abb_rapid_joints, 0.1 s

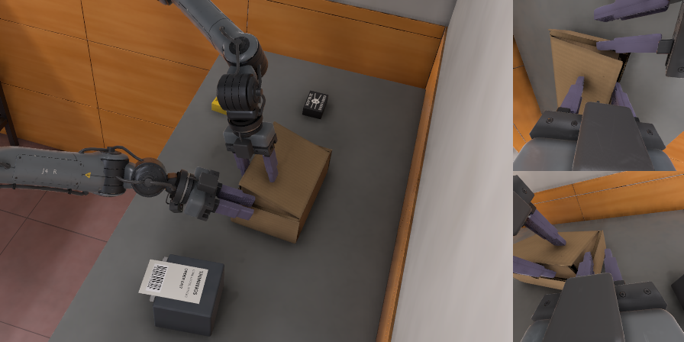R joints 15 25 -61 77 32 -12 39, 578 -120 88, 93 21 -29, 21 -98 -2, 24. L joints 41 -3 -45 55 -47 -68 -6, 576 -33 105, 27 -2 -96, -96 7 -27, 53. Torso joints 548. Camera 787 -932 1092, -16 66 -73, 95 30 6
T_ROB_R: MoveAbsJ [14.7,24.8,-61.2,76.8,32.4,-11.8,38.9], vmax, fine, tool0;
T_ROB_R: g_MoveTo 23.9;
T_ROB_L: MoveAbsJ [40.6,-3.0,-45.3,55.1,-47.1,-67.7,-5.7], vmax, fine, tool0;
T_ROB_L: g_MoveTo 52.6;
Set_torso [548.0];

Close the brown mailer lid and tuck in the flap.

T_ROB_R: MoveAbsJ [14.4,24.7,-61.6,76.3,31.6,-13.3,38.3], vmax, fine, tool0;
T_ROB_L: MoveAbsJ [38.0,-2.3,-44.4,58.5,-49.4,-69.8,-4.0], vmax, fine, tool0;
T_ROB_L: g_MoveTo 50.1;
Set_torso [547.0];
